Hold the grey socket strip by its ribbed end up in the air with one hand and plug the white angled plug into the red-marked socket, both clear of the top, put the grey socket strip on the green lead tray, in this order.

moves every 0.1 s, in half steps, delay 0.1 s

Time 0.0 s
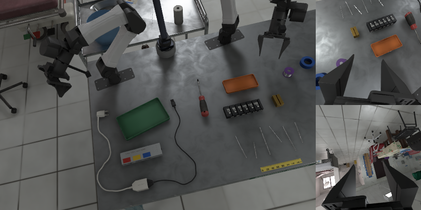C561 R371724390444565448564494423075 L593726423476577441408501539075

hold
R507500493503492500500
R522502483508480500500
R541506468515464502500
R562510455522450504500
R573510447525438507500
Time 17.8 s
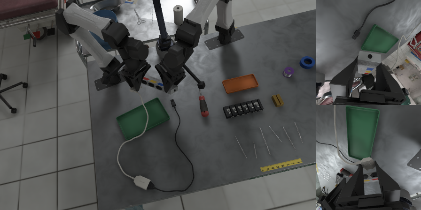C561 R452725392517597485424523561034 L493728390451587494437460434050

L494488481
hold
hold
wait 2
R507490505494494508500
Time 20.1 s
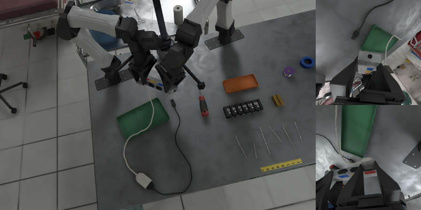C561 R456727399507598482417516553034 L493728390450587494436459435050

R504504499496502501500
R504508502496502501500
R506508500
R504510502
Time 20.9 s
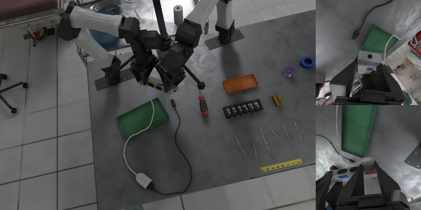C561 R457728400505598479418517554034 L493728390450587494436459435050

R520516522513496494500 L471454448479496519500
R530520530517496490500 L462434432470494527500
R535522536520494487500 L456418421463494531500
R538522536522494485500 L453414418462494532500
R537520534519494485500 L457418420463494531500
R529518525515496489500 L469438436472496523500
R520514517509498492500 L481456452478496515500
R514510509504498496500 L489470467484498509500
R508508506503498497500 L494478476490498507500
R505508506501498499500 L497482479491498505500
R505508506 L497486481494498505500
R504508504503500500500
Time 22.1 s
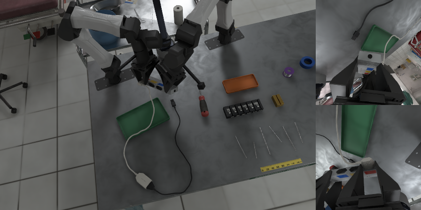C561 R457729400505597478418517554034 L493728390451587495435459435050

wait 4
R504508504503500500510
hold
hold
hold
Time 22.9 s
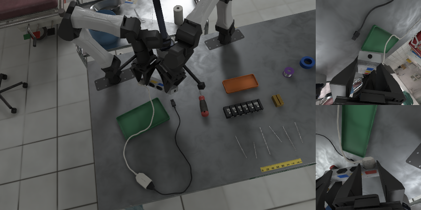C561 R458729400506597478418517554044 L493728390451587495435460436050

R502494509 L495486483
R506470513500500500500 L495486483494498505500
R513452518500508492500
R520448519501522477500
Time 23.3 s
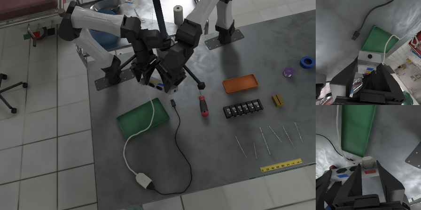C561 R457728401505597478418516554044 L493728390451587495435459436050

R515458508506536468500 L494490481498496507500
R506472489512548462500 L494496476504492510500
R503482470517552463531 L492502470509488513500
R504490451521554467500 L490504463515484516500
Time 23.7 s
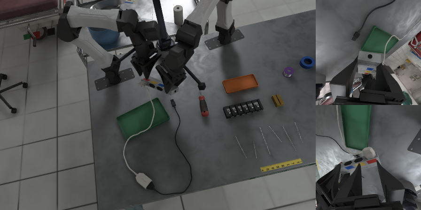C561 R459722402515597480431525568044 L493729389451587495436460434050

R500492438527552473500 L491506454517480519500
R495490426532550479500 L488510446523476522500
R493490418533550483500 L487512444526474525500
R494490413533552486500 L481512444527474524500
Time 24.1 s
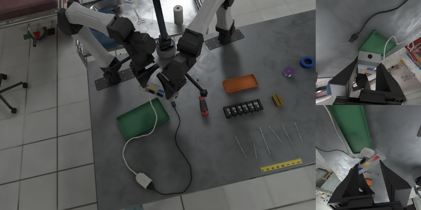C561 R459721394524597489461520590071 L493732384445583499447464423050

R495492420529554487500 L481510450524476524500
R495492426523556487500 L478508455522478521500
R497494438518558487500 L482504462517482519500
R499494452513558488500 L483500467512486516500
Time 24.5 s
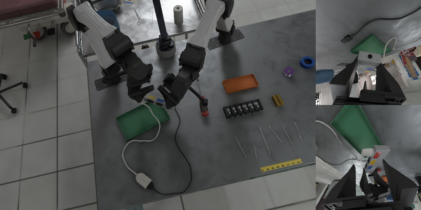C561 R458720380529596497493505600075 L491736377437577504462474411050

R500500465509550489500 L487494474506492513500
R498510477503534492500
R497514484500520494500 L492488485500498508500
R496516493502510496500
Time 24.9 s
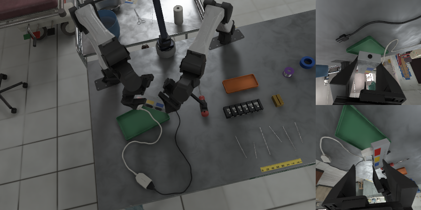C561 R457720374532594494522499598075 L490738374433574505469478408050

hold
hold
hold
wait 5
R502512509502504493500
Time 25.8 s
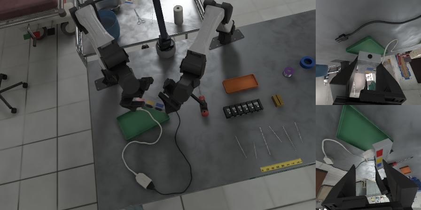C561 R457721373533594493526498597075 L490737373433574505469478407050

R505520517502506487500
R507526526504508483500
R508524530504506483500
R509520527
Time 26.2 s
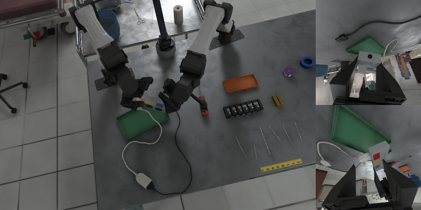C561 R457724375537593494528496596075 L490737373433574505469478407050

R506516524
R506510522
R507506526501500499500 L492486485497498508500
R506506546513500499500 L492474467488496511500
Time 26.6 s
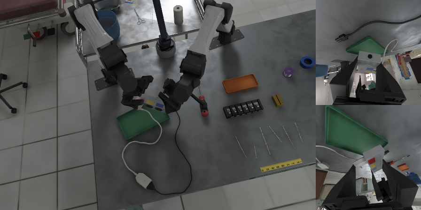C561 R458727379541591493529494596075 L490737374433574505469478407050

R502510571527500500500 L492460440478492515500
R501514596542500502500 L493444415467488517500
R497514619555498501500 L494428392457484521500
R495512637564500502500 L495412372448482523500
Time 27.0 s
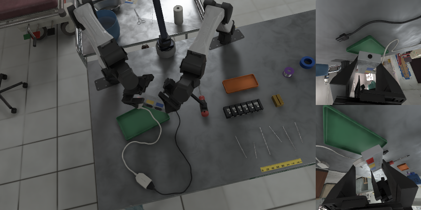C561 R458727381541591493530494595075 L490737374432573505470478407050

R493508647571500501500 L494400360441480524500
R492508648572500499500 L495396358439480525500
R493506641568500500500 L495400364441480524500
R496506609552498498500 L495422391454486520500
R499506571533498497500 L498446423468490515500
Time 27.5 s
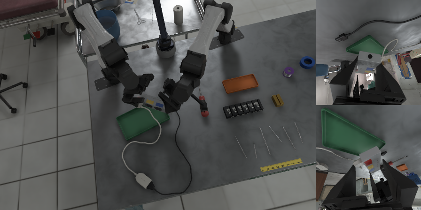C561 R458727383540592496530491595075 L489737373431573504471477407050

R503502533516498497500 L499468457484496509500
R503500503499498496500 L501486486494500505500
R487496501499498496500 L500490492497500506500
R469494504500498497500 L498490491497498506500
R448494515496498501500
R437500522487496504500
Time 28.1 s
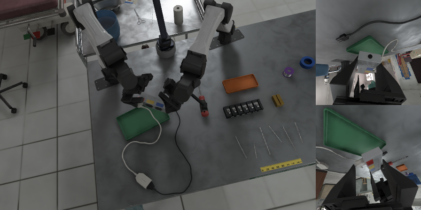C561 R456727381541591493529494596075 L490737374432574505469478407049

R448508523474494507500
R465518518464494511500
R480520510464494511500
R491520508470494508500
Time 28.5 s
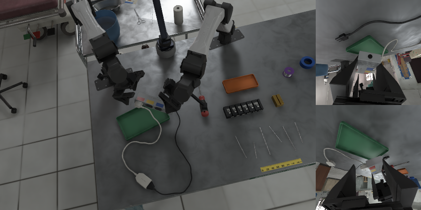C561 R448727384539590482527507596075 L490737374432573505469478407049

R494514505481496506500
R494512505
hold
hold
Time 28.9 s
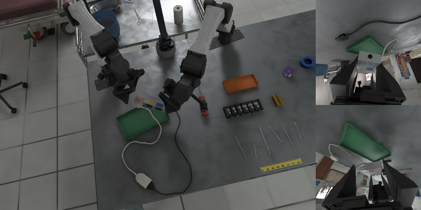C561 R447730385536589471523521595075 L490737374432573505469478407049

R500502500497502500500
hold
hold
hold
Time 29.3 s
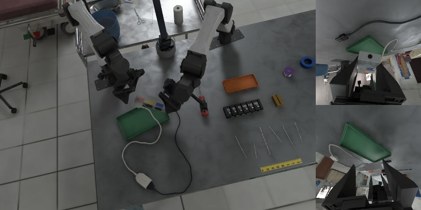C561 R447730385536589471523522595075 L490737374432573505469478407049

hold
R500526497501500504500
R502546493503500506500
R502558493504502507500
R503552492
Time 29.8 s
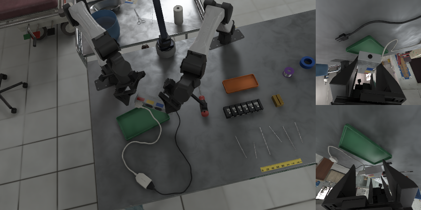C561 R447733384535589471523522595075 L490737374432573505470478407049

R509530483499500501500
R514508477
R520502477497500500500
R525502483
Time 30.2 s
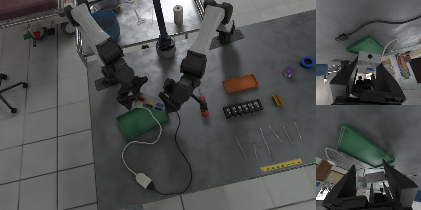C561 R448739382534590472523522595075 L490737374432573505470478407049

R529498482
R532496482
R523498490
R514500501496500498460
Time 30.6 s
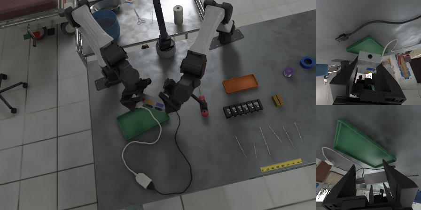C561 R452740381533590472522521595075 L490737374432573505470478407049

R507502505497500500460
R505502506499500499460
R505502506497500497460
R505502506497500497460
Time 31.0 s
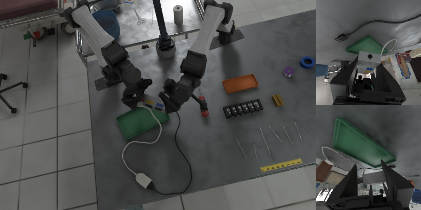C561 R452740381532590471523522595066 L490737373432573505469477408049

R505502506499498499460 L497490494
hold
R505502506500498497500
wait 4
R505500506500498497510
hold
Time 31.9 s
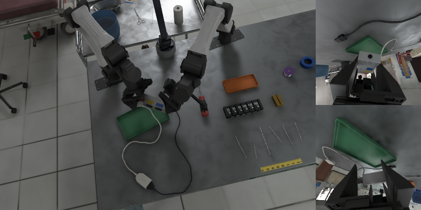C561 R453740381532590470524523594066 L490737373432573505468477408049

hold
R504502504
R501500504
R493486504500500500500
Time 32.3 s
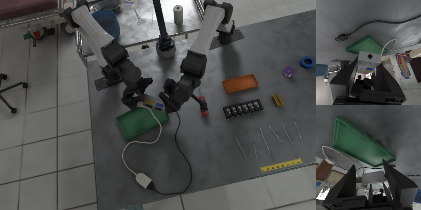C561 R453740381533589470523523594075 L490737373432573505469478407049

R480468505
R470450508499500501500
R463434507 L495488494
R458420511 L485486495500490506500
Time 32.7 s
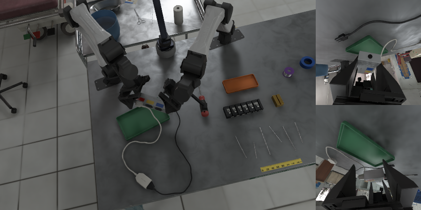C561 R449735382531590470524523594075 L490737373432573505469478407049

R451412515 L473486497500480506500
R451412515 L463488498503464503500
R455418513 L452484506506454500500
R463432512 L439478507508446500500
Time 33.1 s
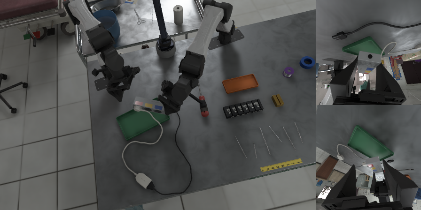C561 R441722384532590469524524594075 L487740374433574498483483403049

R471448510 L433476507511440501500
R483466508 L431482501511436501500
L432488497511436501500
L435494497511440501500
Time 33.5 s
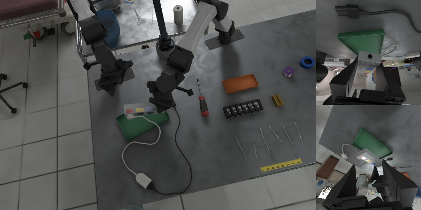C561 R436715386532590469524524594075 L478740376439577483518493402049

R500492500 L439502496510446502500
L455516495506462500500
L472526496501480501500
L480522493
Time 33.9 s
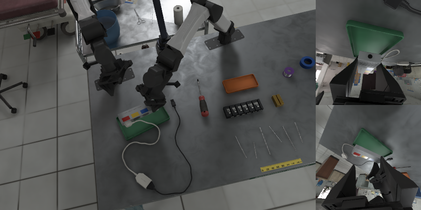C561 R436714386532590469524524594075 L471744378448581473546500411049

L483510491494498505500
hold
hold
hold
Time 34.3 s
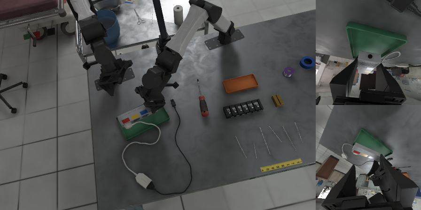C561 R436714386532590469524524594075 L470745377448581472547500412049

L499508499504504496500
L507516502510508488500
L511526503515510484500
L508530500512510486500
L501532499505506493500
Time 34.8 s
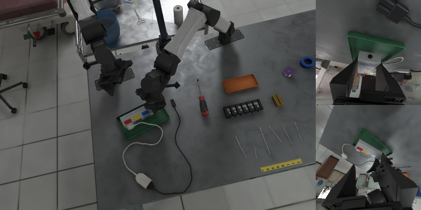C561 R436714386532590469524524594075 L473749379454586480544503410049

L500532497501502499500
L502528496500500500500
L506532503503500497500
L508530506504500496500
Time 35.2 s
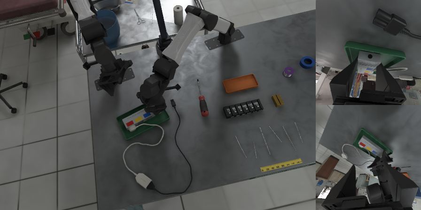C561 R436714386532590469524524594075 L474754380457589483542504410049

L508530506
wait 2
L506520503503500497517
L503512503
L504510502
L504506499
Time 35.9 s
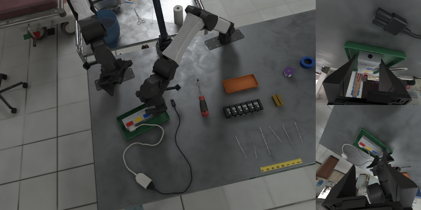C561 R436714386532590469524524594075 L473754380457589483542503409066

L500482500500500500500
L503454497
L506426500
L510402505497500503500
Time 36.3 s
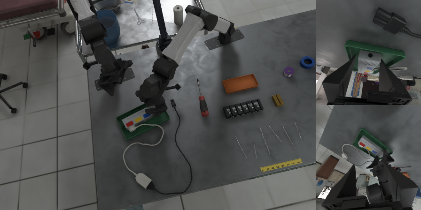C561 R436714386532590469524524594075 L474752380457589484543504410066

L515386505
L520380504
L520394501
L518418502
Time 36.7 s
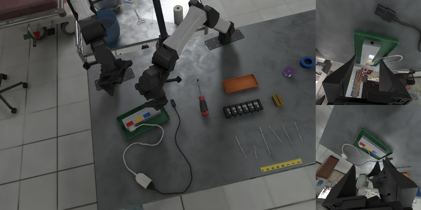C561 R436714386532590469524524594075 L476739381458589485542504410066

L514448503
L508468500
hold
L502478496497500503500
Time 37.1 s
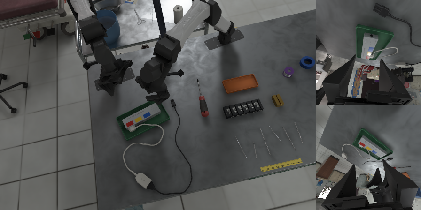C561 R436714386532590469524524594075 L478731382458589484543504410066

hold
hold
R495498477500506497500
R490504450502514496500
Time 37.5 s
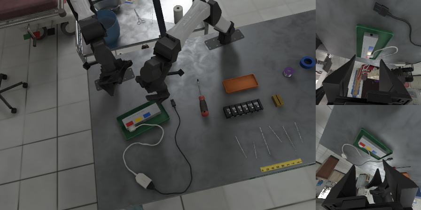C561 R436714386532590469524524594075 L478730382458589484543504410066

R478512420502524493500
R474514400502532490500
R466518382503540489500
R468518372503542489460
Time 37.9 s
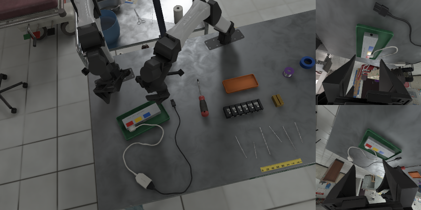C561 R433716375530590467537521591075 L478730382457589484543504410066

R479526370502546490460
R498536370502550490460
R522548375503552489460
R541552379503552489469
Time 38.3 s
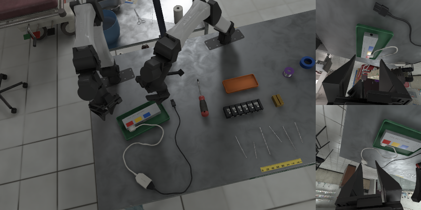C561 R430721355526589463560515579031 L478730382457589484543504410066

R559554387503550489500
R570552396502548490500
R577552403502548490500
R581552408502548490500
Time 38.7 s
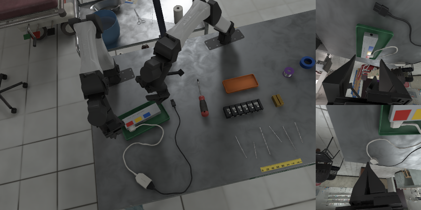C561 R438730337520589459581509558000 L478730382457589484543504410066

R579552412503546492500
R572550418503542492500
R559540431502534493500
R545530446500524494500
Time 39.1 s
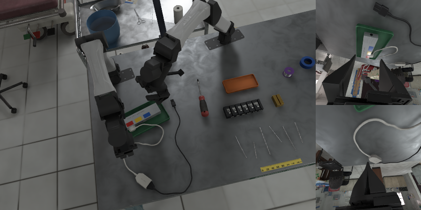C561 R450738323513590458594503534000 L478730382457589484543504410066

R530518462499514496500
R518510475499508499500
R511506485
hold
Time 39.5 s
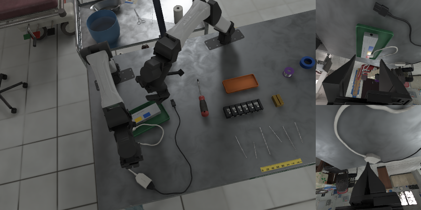C561 R456742317511590458597500524000 L478730382457589484543504410066

hold
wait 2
R504530496
R507554499499502501500
R504574502
